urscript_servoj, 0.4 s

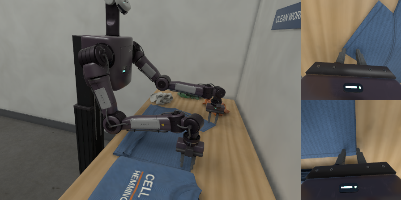R joints 19 4 -3 86 21 -105 -108, 540 -256 826, 0 0 -100, 100 0 0, 32. L joints 48 -1 -1 43 23 -91 -112, 664 245 825, 0 0 -100, -100 0 0, 32. Torso joints 740. Base. Camera 529 -938 1372, -23 90 -36, 96 27 7
servoj([0.3304, 0.0779, -0.0582, 1.5014, 0.3649, -1.8408, -1.8900]) # right
rq_move(180) # right
servoj([0.8311, -0.0099, -0.0106, 0.7506, 0.4028, -1.5806, -1.9630]) # left
rq_move(182) # left
set_torso([0.740])
set_base([0.000, 0.000, 0.0000])

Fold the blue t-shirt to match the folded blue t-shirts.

servoj([0.3355, 0.0693, -0.0457, 1.4679, 0.3589, -1.8096, -1.8957]) # right
servoj([0.8424, -0.0119, 0.0057, 0.7079, 0.3867, -1.5458, -1.9564]) # left
